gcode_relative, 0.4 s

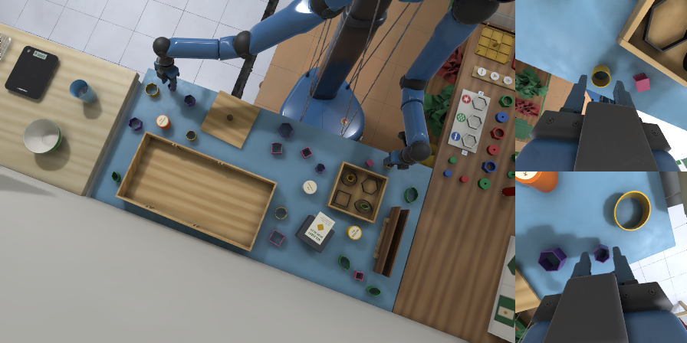R 161 -824 56, 22 -14 -96, -54 -84 0, 41. L 470 179 54, 0 0 -100, 1 -100 0, 49. Base. Camera 739 -398 1371, -15 -1 -99, -5 100 0

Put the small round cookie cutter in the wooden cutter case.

T2 G91 G1 X1.5 Y-0.4 Z-20.4 A0.0 B0.0 C0.5 S48.7
